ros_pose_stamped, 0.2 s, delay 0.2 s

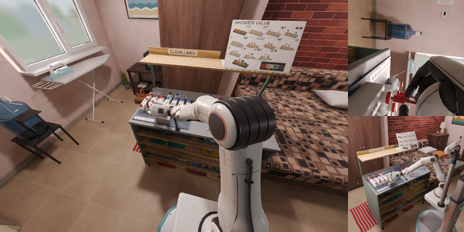R 644 453 970, 78 35 -52, -34 93 13, 8, tips 24 46 155, 25 87 156, 8 63 107, -14 57 94, -30 55 85. Base. Head 14 43. Camera 22 177 1541, 71 17 -69, 23 -97 0
pose: {position: {x: 0.6440, y: 0.4526, z: 0.9697}, orientation: {x: -0.120, y: 0.864, z: 0.140, w: 0.468}}
gripper: {position: 0.0079}
thumb: {thumb_x: 0.0243, thumb_y: 0.0458, thumb_z: 0.1546}
index: {index_x: 0.0252, index_y: 0.0869, index_z: 0.1564}
middle: {middle_x: 0.0085, middle_y: 0.0632, middle_z: 0.1071}
ring: {ring_x: -0.0140, ring_y: 0.0568, ring_z: 0.0944}
little: {little_x: -0.0301, little_y: 0.0554, little_z: 0.0848}
base: {forward: 0.0000, left: 0.0000, turn_left: 0.000}
head: {pan: 0.236, tilt: 0.757}

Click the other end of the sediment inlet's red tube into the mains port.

pose: {position: {x: 0.6439, y: 0.4525, z: 0.9696}, orientation: {x: -0.120, y: 0.864, z: 0.140, w: 0.468}}
gripper: {position: 0.0015}
thumb: {thumb_x: 0.0244, thumb_y: 0.0503, thumb_z: 0.1546}
index: {index_x: 0.0251, index_y: 0.0824, index_z: 0.1564}
middle: {middle_x: 0.0085, middle_y: 0.0623, middle_z: 0.1053}
ring: {ring_x: -0.0140, ring_y: 0.0569, ring_z: 0.0941}
little: {little_x: -0.0298, little_y: 0.0554, little_z: 0.0848}
base: {forward: -0.0001, left: 0.0000, turn_left: 0.000}
